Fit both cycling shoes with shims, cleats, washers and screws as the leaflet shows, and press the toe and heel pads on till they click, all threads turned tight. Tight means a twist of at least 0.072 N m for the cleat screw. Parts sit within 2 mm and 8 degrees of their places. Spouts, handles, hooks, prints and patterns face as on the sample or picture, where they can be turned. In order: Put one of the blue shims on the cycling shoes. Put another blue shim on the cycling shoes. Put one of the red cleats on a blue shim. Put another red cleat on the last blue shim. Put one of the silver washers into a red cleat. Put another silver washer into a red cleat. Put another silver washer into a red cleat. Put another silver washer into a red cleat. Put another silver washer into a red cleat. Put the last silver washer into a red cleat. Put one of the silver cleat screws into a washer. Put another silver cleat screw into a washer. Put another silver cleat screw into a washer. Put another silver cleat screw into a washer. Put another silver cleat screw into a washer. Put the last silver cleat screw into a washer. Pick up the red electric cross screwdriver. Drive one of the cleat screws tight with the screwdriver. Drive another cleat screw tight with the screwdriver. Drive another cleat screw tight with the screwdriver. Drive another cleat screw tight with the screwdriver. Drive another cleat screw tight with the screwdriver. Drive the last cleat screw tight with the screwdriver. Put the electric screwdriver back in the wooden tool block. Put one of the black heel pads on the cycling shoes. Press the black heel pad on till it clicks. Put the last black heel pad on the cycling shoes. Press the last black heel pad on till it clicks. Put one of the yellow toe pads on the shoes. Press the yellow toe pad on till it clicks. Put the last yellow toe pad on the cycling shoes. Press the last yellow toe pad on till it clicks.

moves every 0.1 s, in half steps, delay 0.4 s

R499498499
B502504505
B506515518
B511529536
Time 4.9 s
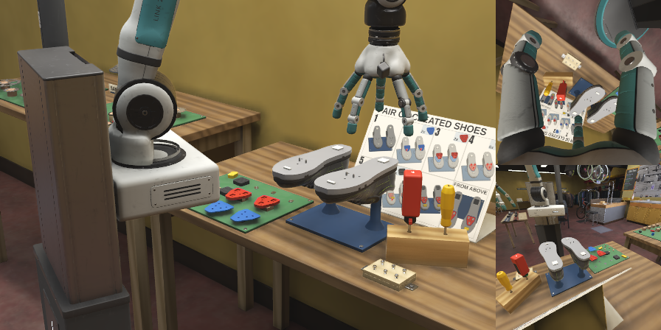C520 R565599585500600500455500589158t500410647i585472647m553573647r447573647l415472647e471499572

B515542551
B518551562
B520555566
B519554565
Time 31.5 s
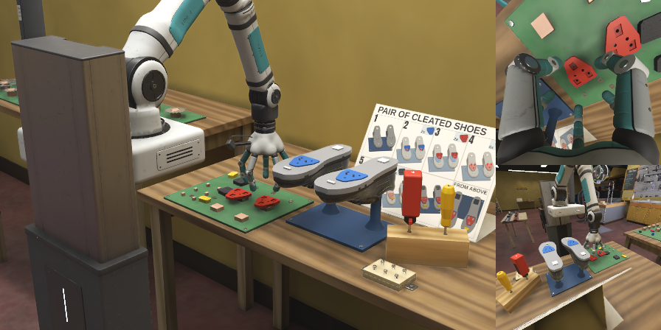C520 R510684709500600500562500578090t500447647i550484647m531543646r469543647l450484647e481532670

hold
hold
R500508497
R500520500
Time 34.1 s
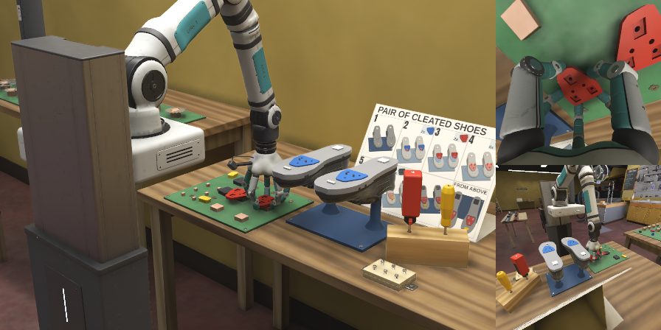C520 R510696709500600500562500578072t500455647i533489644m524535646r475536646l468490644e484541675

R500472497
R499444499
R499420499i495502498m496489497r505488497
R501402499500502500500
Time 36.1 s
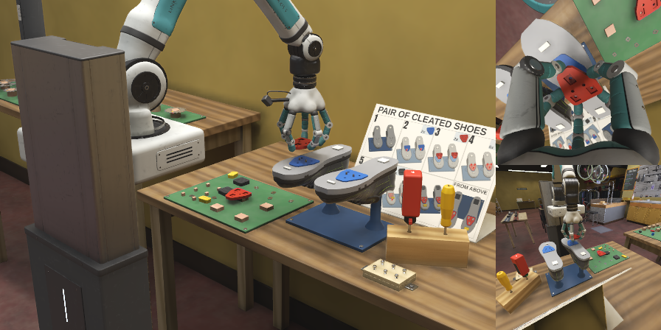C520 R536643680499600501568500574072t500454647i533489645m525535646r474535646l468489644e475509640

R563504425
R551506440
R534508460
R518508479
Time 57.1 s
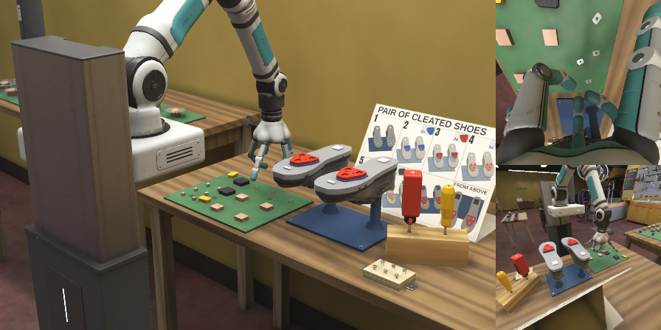C520 R514679722500600499598500482021t500481633i611464631m511515633r489515632l387463629e479534673

R497536503
R497526500
R500518500
R501510499
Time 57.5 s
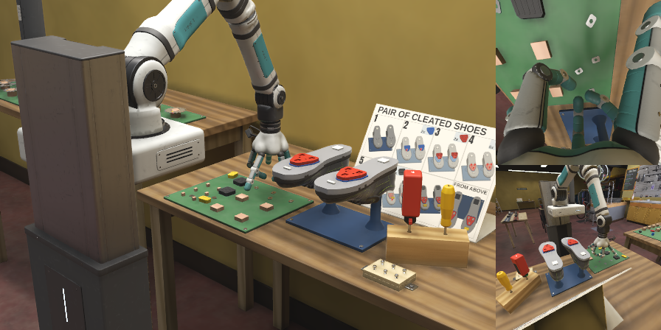C520 R513687724500600500596500472021t500481633i611464631m511515633r489515632l387463629e481539676

R500506497
R500504497
hold
R500500497
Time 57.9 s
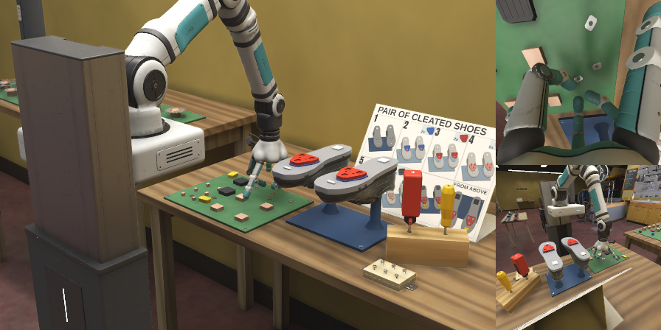C520 R513693724500600500596500470021t500481633i611464631m511515633r489515632l387463629e482544679

hold
hold
R500508497
R500520497
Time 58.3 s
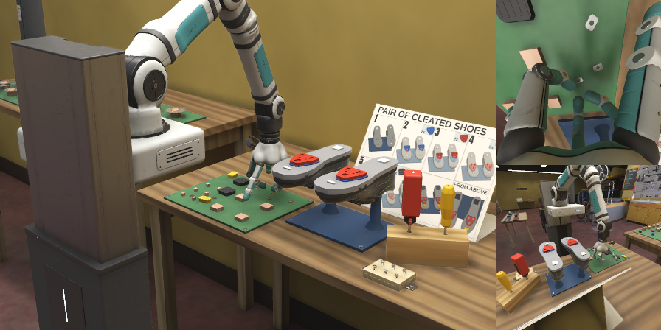C520 R513694724500600500596500470021t500481633i611464631m511515633r489515632l387463629e482545679

R500530497
R500534497
R500528497
R500518497
hold
R500504497
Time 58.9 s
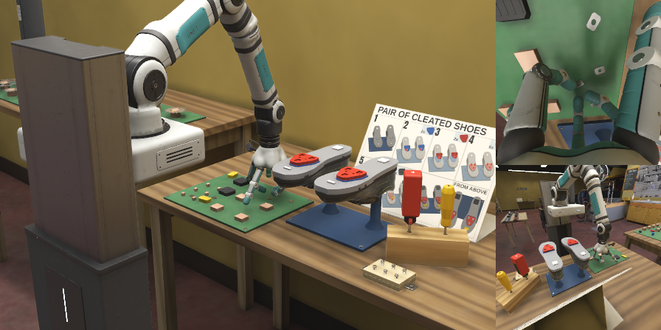C520 R513699724500600500596500470021t500481633i611464631m511515633r489515632l387463629e483549681

Rt500503501i501499498m498498501r502498501
Rt500504501m498496501r503497501
Rt500504501r503497501
Rt500504500m498496500r503496500
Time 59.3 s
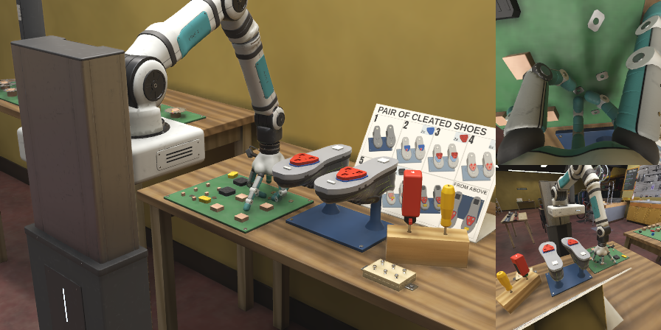C520 R513702724500600500596500470021t500482632i611464631m511515632r489515632l387463629e484551681

Rt500501500m500500501r500500501
Rt500501499i503499498m499499499r501499499l503501503
R497504497i501500499l505502505
Rt500501500i500501500m499499500l506502505
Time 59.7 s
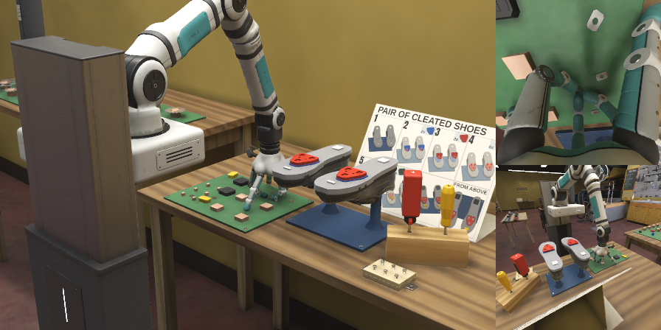C520 R513702724500600500596500470013t500485632i609464633m509512632r492512632l387463629e484551681

Ri498501502
Ri496501503l503501502
Rl505502504
R499500496i498500501
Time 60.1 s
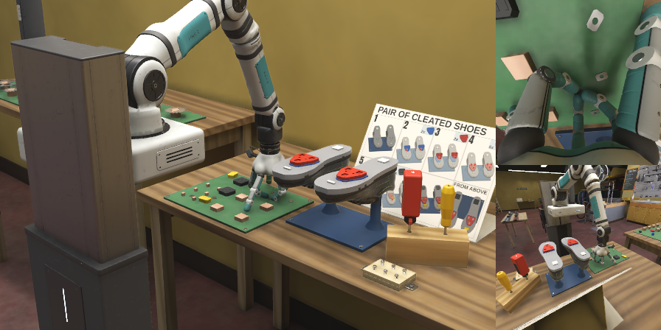C520 R513702724500600500596500470010t500487631i610464632m508511631r493510631l390464631e484551681

R499490496i496501503
R501470493500502500500
R504444487
R510420479500508500500
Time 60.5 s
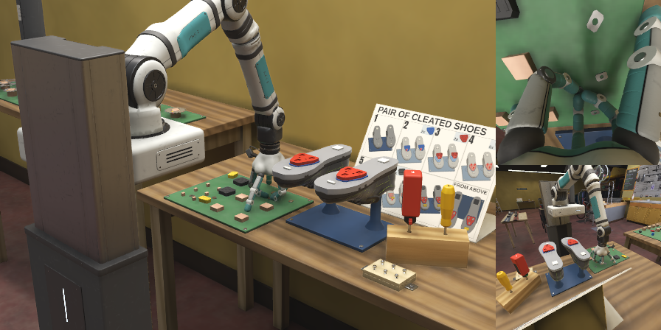C520 R513702724500600500596500470010t500488632i608465634m508511632r493510632l391465633e484551681

R517406469500514500500l501500501
R523400460500518500500
R525400455500520500500m499499499
R525402452500522500500
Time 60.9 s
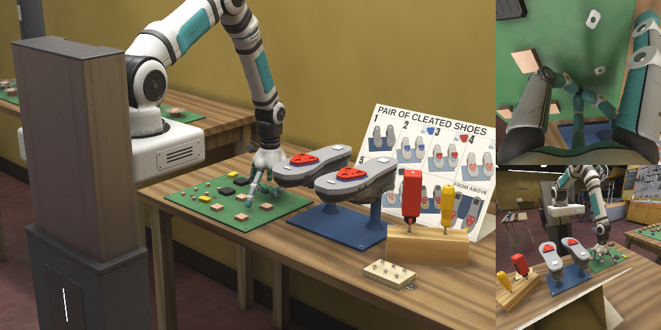C520 R513696723500600500595500470010t500487632i605466636m508511632r493510632l395466636e483546679

R528404449500522500500r500499500
R531408446500522500500
R534412441499522501500
R539422432499520501500
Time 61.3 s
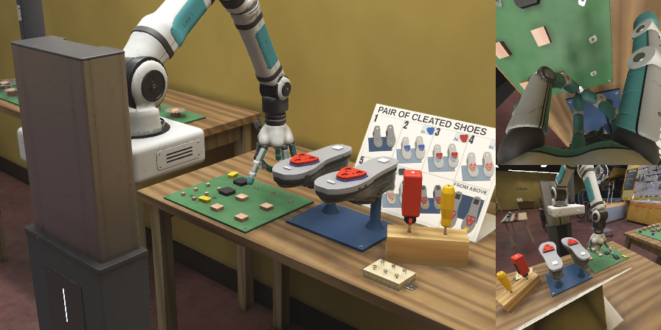C520 R518675716500600500591500458010t500487632i604466636m508511632r493510632l396466637e481530668

R544434422499520501500
R548456415500520500500
R551480409500520500500r501500500
R546498416499514499500
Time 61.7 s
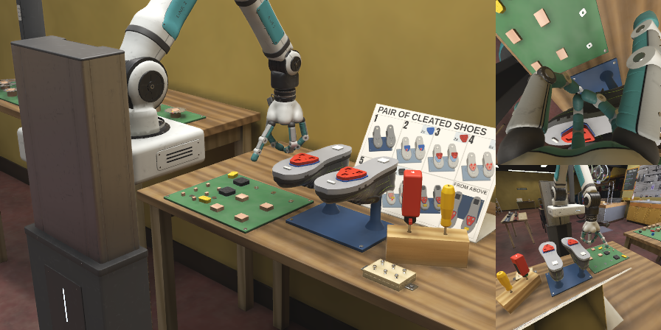C520 R525654703500600500582500442010t500487632i604466636m508511632r492510632l396466637e476515651

R535508436497506500500t500501499
R521512462r501499499
R510510482
R503506492
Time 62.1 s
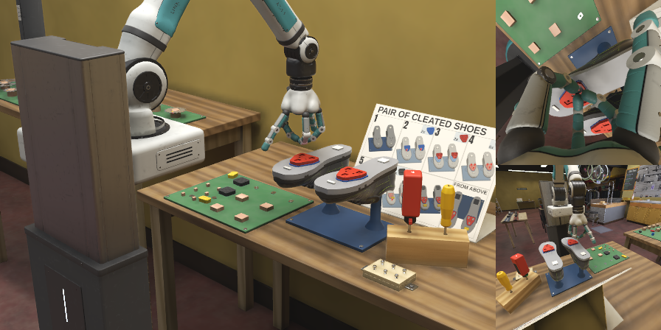C520 R534646687500600501573501432009t500487632i604466636m508511632r492510632l396466637e477511643

R500502497
Rr501499500
Rm499498499
hold
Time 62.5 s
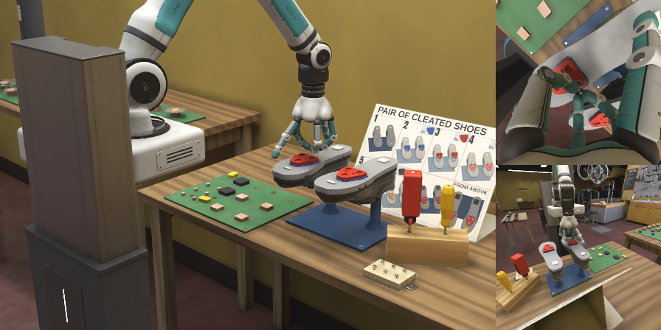C520 R540648678500600500571500430009t500487632i604466636m508511632r492510632l396466637e480512640

hold
hold
hold
hold
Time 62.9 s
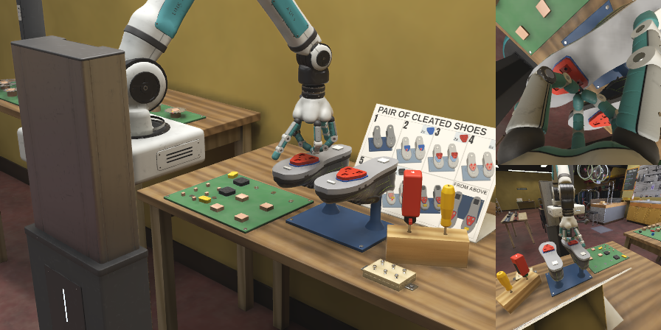C520 R540649678500600500571500430009t500487632i604466636m508511632r493510633l396466637e480512640

R499510496501504499500
R499520493501506499500
R500522494
R500516497
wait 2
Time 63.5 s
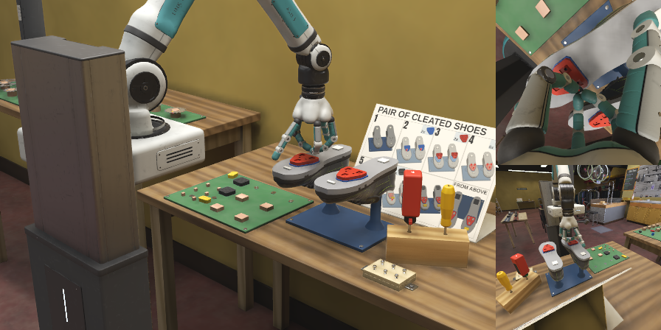C520 R540650678500600500571500429009t500487632i604466636m508510632r493510633l396466637e480512640

hold
hold
Rt500501500m500499500
Rt500501500m500499500r501500500
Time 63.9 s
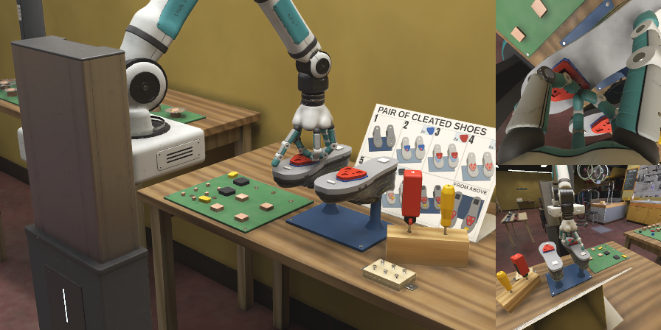C520 R540653677501600500570500428009t500487632i604466636m508510632r493510633l396466637e482514641

Rt500499500m500501500r500501500
Rm501501500r499501500
Rt500498500m501502500r499502500
Rt500495500i504499497m503504500r497504500l496499497
Rt500495500i505498496m503504500r497505500l495498496
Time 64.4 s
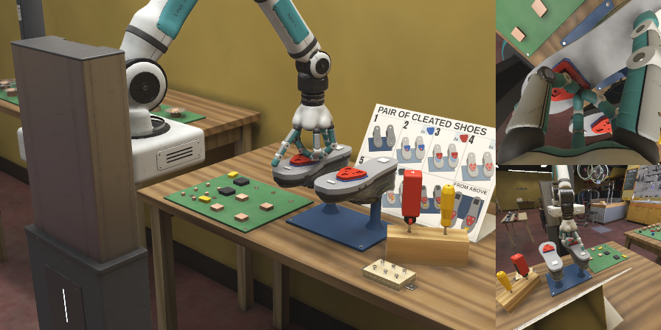C520 R540653677501600500570500428009t500487632i604466636m508510633r493510633l396466637e482514641

Ri505498496l495498495
Ri504499496m501502500l495498496
Ri503499497l496499496
Ri503499497l496499497
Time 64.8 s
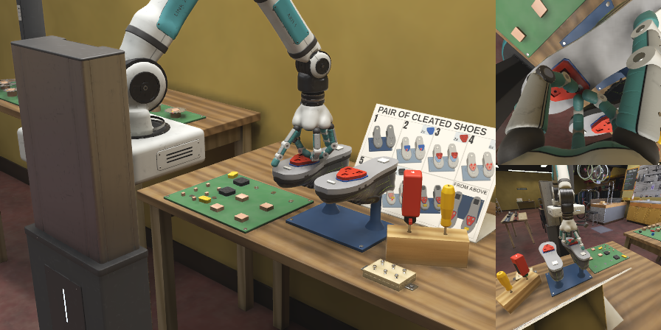C520 R540653677501600500570500428014t500485632i605466636m509512632r492512632l396466637e482514641

hold
hold
R499488499
R497476503
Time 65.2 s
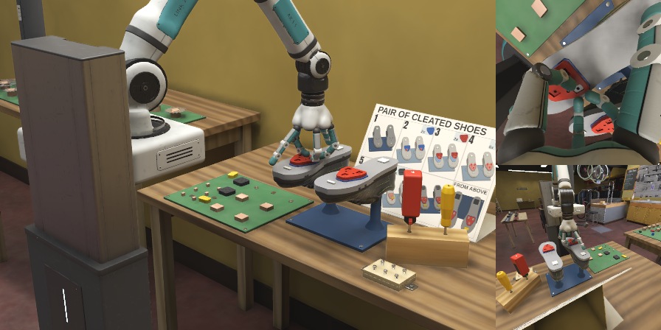C520 R540653677501600500570500428021t500481632i610464631m511515632r489516632l390464631e482514641

R485472521500498500500
R472474545500496500500
R458482568500490500500
R451492581501482501500
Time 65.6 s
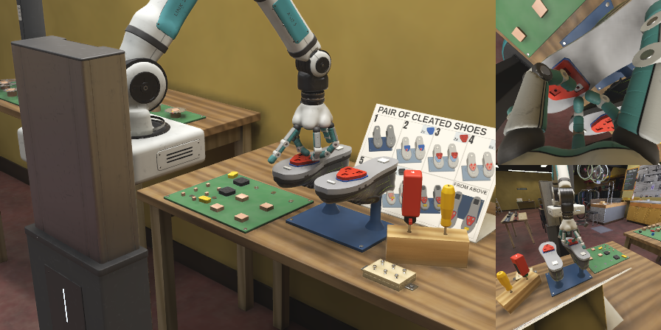C520 R539652677501600500570500428022t500481632i612464630m511515632r489516633l387463629e482513641

R448504586501478501500
R451516586500478500500
R463536582500478500500
R476558572501478501500
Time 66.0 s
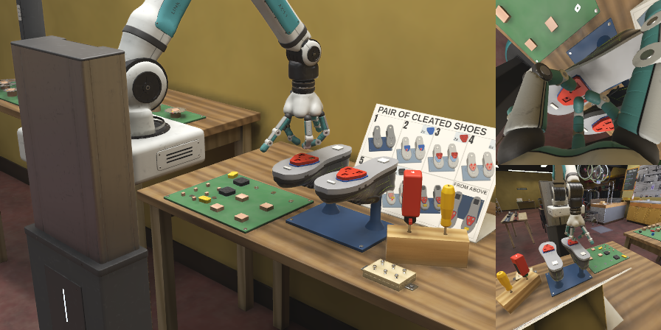C520 R533647688501600500573500432022t500481632i612464630m511515632r489516633l387463629e477512643

R495578554501478501500
R507590538501478501500
R516596527503478500500
R517598520501478499500
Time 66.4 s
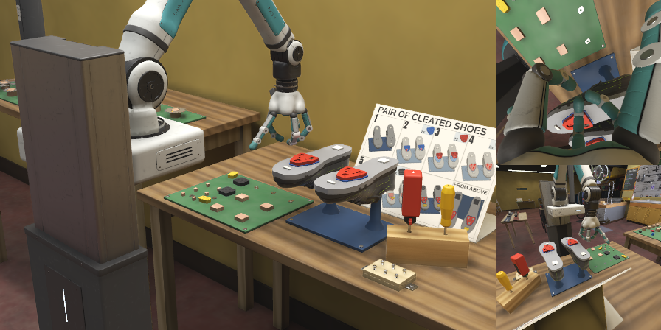C520 R523655709500600500585500447022t500481632i612464630m511515632r489516633l387463629e477518657

R516596516501480499500
R513590513501482499500
R510570507
R506550503503496500500
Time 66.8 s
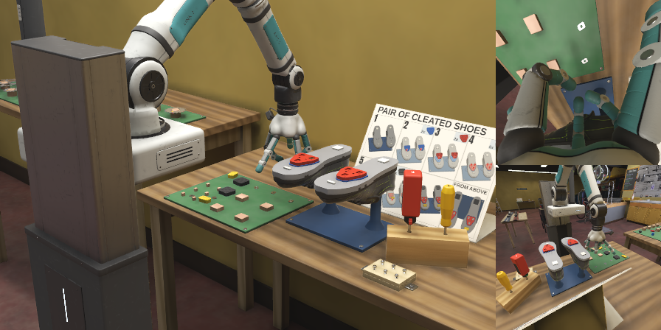C520 R526673715500600500592500460022t500481632i612464630m511515632r489516633l387463629e483529665

R501528499
R500514497
hold
hold
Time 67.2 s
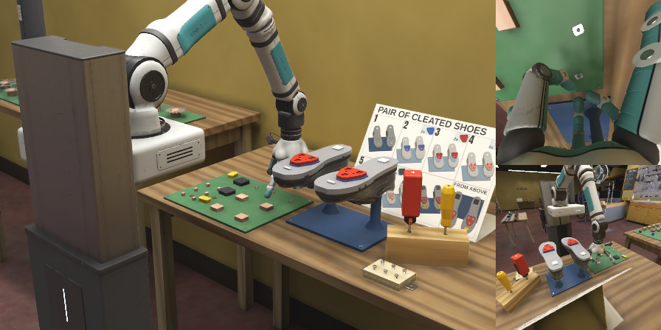C520 R528692718500600500595500470022t500481632i612464630m511515632r489516633l387463629e490545674

hold
R500508497
R500520497500502500500
R500530497
R500532497
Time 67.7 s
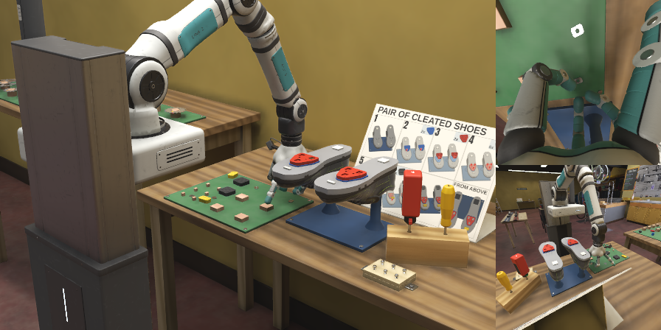C520 R528694718500600500595500470022t500481632i612464630m511515632r489516633l387463629e490547674

R500528497
R500518497
R500508497
hold
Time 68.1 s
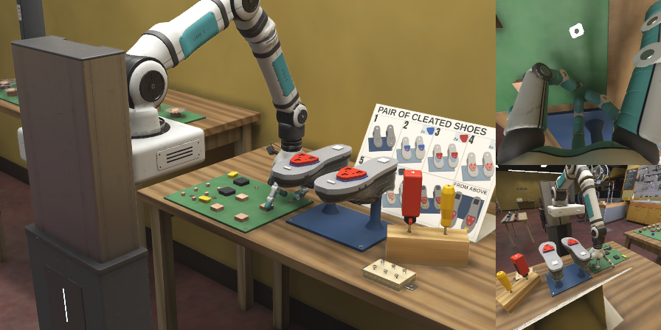C520 R528699718500600500595500469022t500481632i612464630m511515632r489516633l387463629e491550675

Rt500499501r499500501
Rt500501501m500500501r500499501
Rt500504501m498497501r502497501
hold
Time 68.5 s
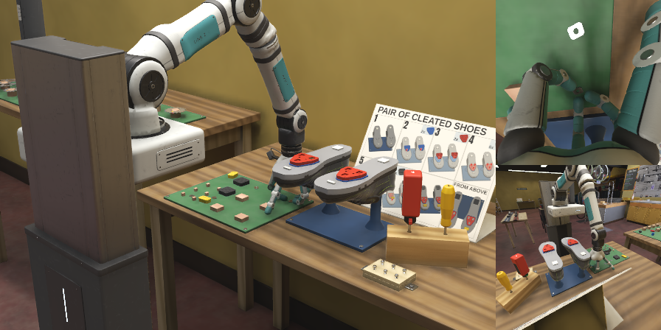C520 R528702718500600500595500469021t500481632i612464630m511515632r489515632l387463629e492553676

Rt500504501m497497501r503497501
Rt500504501m497497501r503497501
Rt500504501m497497501r503497501
Rt500501500i500500501m499499500r500499500
Rt500501499i497501503m499499499r501499499l502501502
Ri494502505l503501503
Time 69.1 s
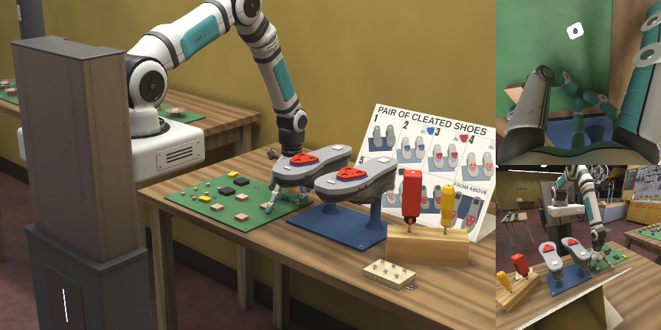C520 R528702718500600501595500469012t500486632i612464630m508512632r492512632l387463629e492553676

Ri496501503l504501503
Rl503501503
hold
Ri503499497l504501503
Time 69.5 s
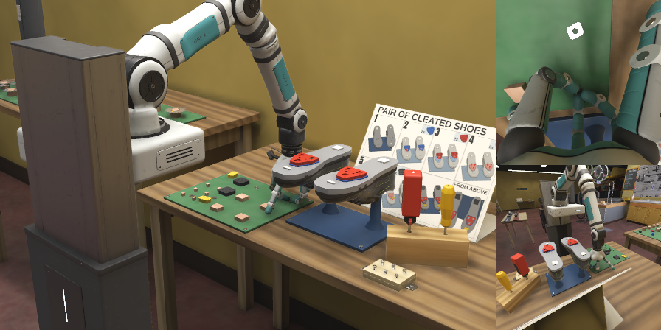C520 R528702718500600501595500469009t500488632i612464630m507511632r492511632l388464630e492553676

Rl502501502
R496496496
R496484496l503501502
R500454497l501500501
R500426497500502500500
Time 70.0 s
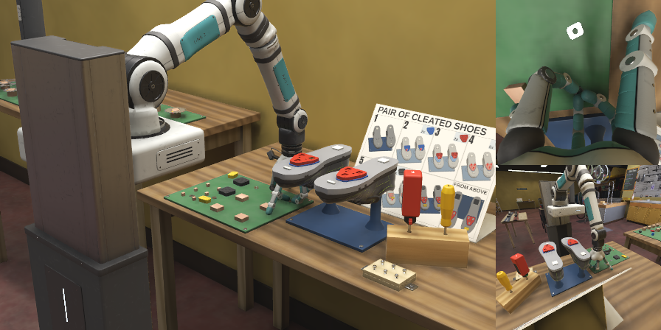C520 R528702718500600500595500469010t500488632i604466637m508511632r492511632l391465633e492553676

R500402497500508500500l502500501
R500390497500512500500l501500500
R501384499500514500500
R501384496500516500500l502501501
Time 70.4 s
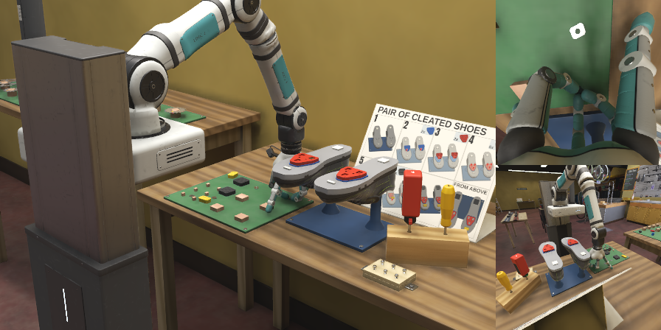C520 R528698718500600500595500469009t500488632i603466638m508511632r492511632l393466635e491550675

R507388484499516501500
R515394467499516501500
R530412442499516501500
R541430422500516500500
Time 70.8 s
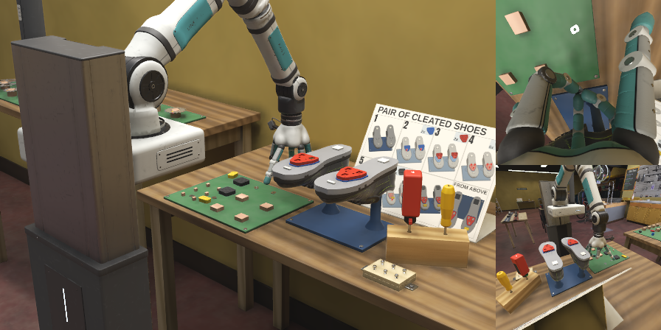C520 R528675718500600501592500462009t500488632i603466638m508511632r492511632l394465635e485534668

R548452409500516500500
R551468404500516500500
R552484399499514501500
R555492397499514501500
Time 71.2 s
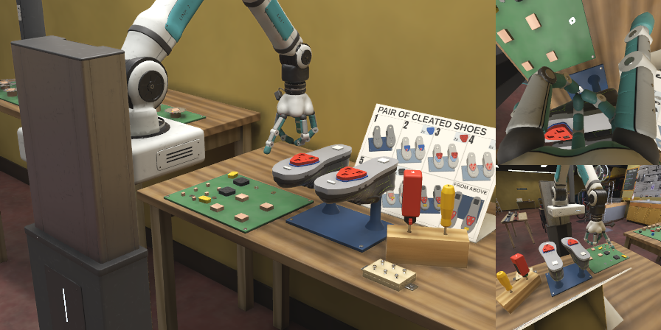C520 R533652710500600500586500450009t500488632i603466638m508511632r492511632l396466636e480519654

R555498397499516499500
R553500398499516499500
R552502399499514499500
R551504404500512500500
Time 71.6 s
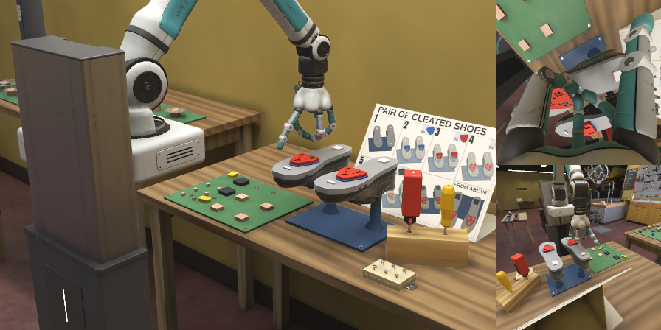C520 R543646689499600501580501440009t500488632i603466638m508511632r492511632l396466636e482515644

R541506419
R530510442499502499500
R515510467
R506506486
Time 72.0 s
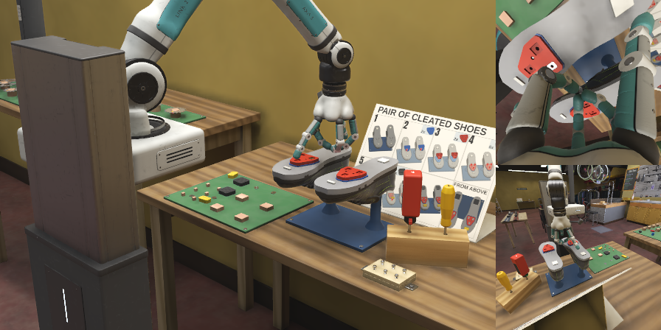C520 R554646670500600500574500433009t500488632i603466638m508511632r492511632l396466636e486515637

R500502494
hold
hold
hold
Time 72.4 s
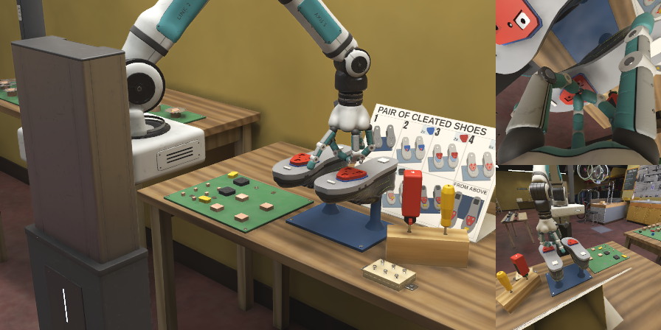C520 R561649657500600500572500430009t500488632i603466638m508511632r492511632l396466636e490516632

hold
hold
R497498500
hold
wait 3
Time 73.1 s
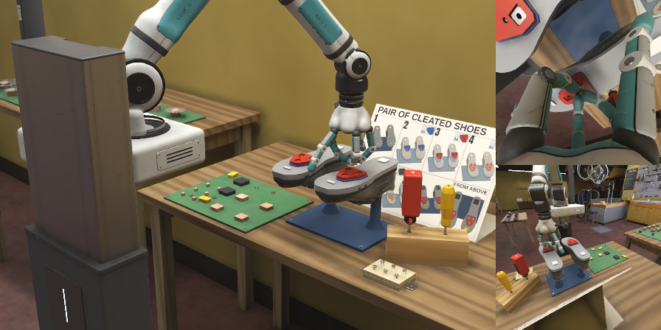C520 R561649657500600500572500430009t500488632i603466638m508511632r492511632l396466636e490516632

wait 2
R499510499
R499520496
R499520496
R499514496
R499508499
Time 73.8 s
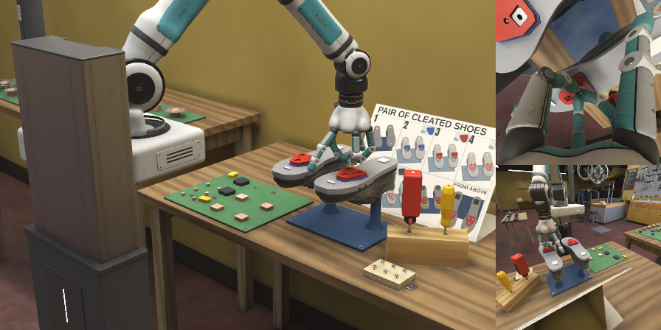C520 R561650657500600500572500430009t500488632i603466638m508511632r492511632l396466636e491517632

hold
hold
hold
Ri502499498
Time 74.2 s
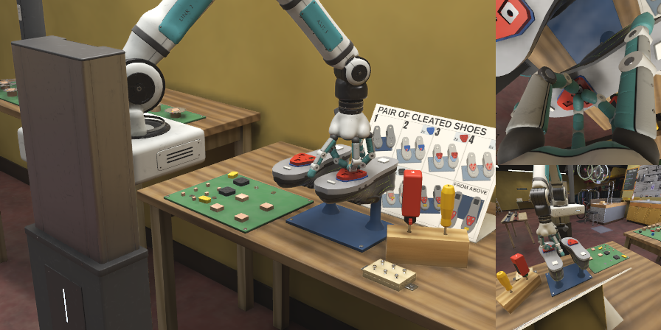C520 R561653656500600500572500430009t500488632i603466638m508511632r492511632l396466636e492518633

Rt500499500i501500500m500499500r500499500
Rm500501500r500501500
Rm501501500r499501500
Rt500498500m501502500r499502500l499500500
Rt500497500i501499499m502503500r498503500l498499499
Rt500495500i505498496m503504500r497504500l496499497
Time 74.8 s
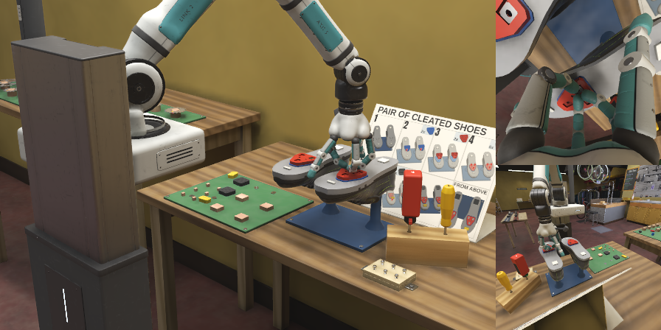C520 R561653656500600500572500430009t500488632i602467639m508511632r492510632l396466636e493518633

Ri507498494l495498496
Rt500497500i507498494l494498495
Ri504499496l495498496
Rl497499497
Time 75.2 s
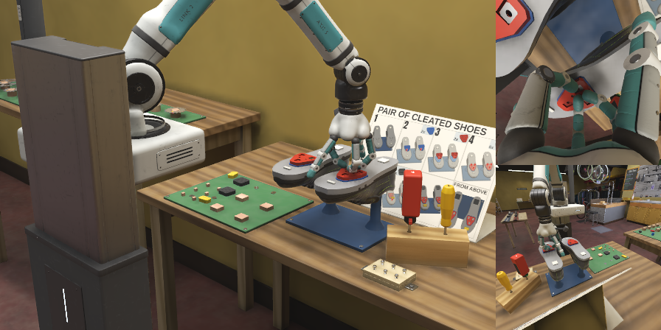C520 R561653656500600500572500430015t500485632i604466637m509513632r491513632l395466636e493518633

Ri504499496
Ri502499498
hold
hold
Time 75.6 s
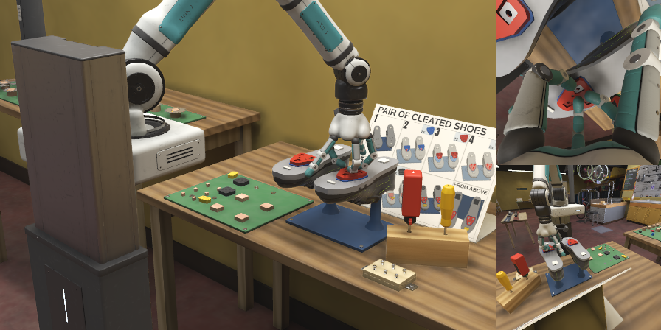C520 R561653656500600500572500430021t500481632i609465633m511515632r489515632l388464630e493518633

R499486499i504499496
R494476503
R482472527i503499498
R466478554i505499496
R454484578500496500500i504499496
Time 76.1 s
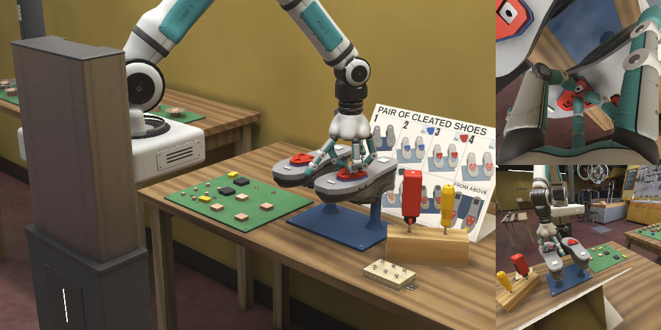C520 R561653656500600500572500430021t500481632i608465634m511515632r489515632l388464629e493518633

R445490592500492500500i503499497
R442494598501488501500
R442496598501488501500
R441502596501488501500
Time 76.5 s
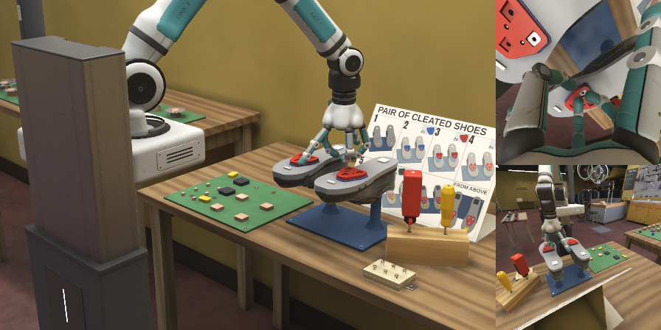C520 R555648667500600500573500431021t500481632i611464631m511515632r489515632l388464629e487515636

R441508596500488500500
R442516595500488500500
R444524594503488500500
R448536589503488500500
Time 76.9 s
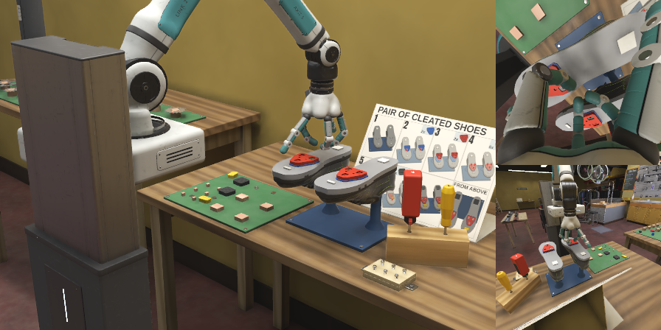C520 R542648688500600500578500438021t500481632i613464629m511515632r489515632l388464629e482515645

R449548585501490501500
R454562578501490501500
R459574569503488500500
R463584560503488500500
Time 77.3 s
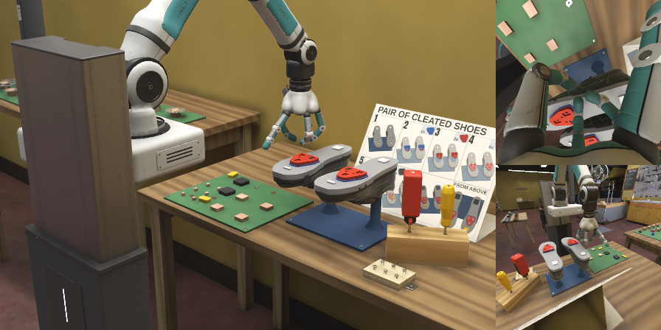C520 R531653709500600500583500445021t500481632i613463629m511515632r489515632l388464629e479520656

R466590554500488500500
R470594547500490500500
R475592543503492500500
R482578527503494500500
